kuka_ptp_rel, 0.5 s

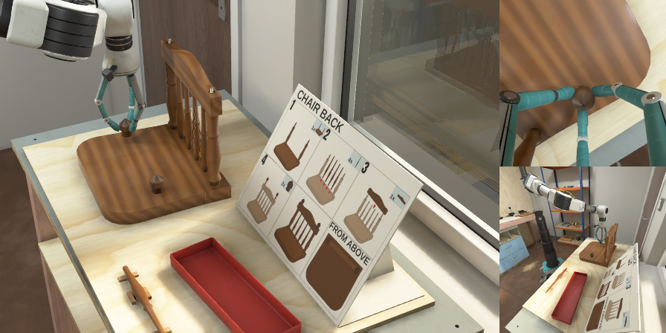R joints 50 64 -69 92 73 -75 -37, 524 -470 89, -1 0 -100, 44 90 0, 25, tips 0 -18 198, 17 10 199, -16 9 199. Torso joints 492. Base. Camera -964 -1198 1018, 81 23 -54, 27 -96 0

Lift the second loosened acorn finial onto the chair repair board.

PTP_REL {A1 -0.90, A2 -0.35, A3 -0.19, A4 -0.46, A5 -0.99, A6 1.28, A7 0.68}
GRIP(10.3)
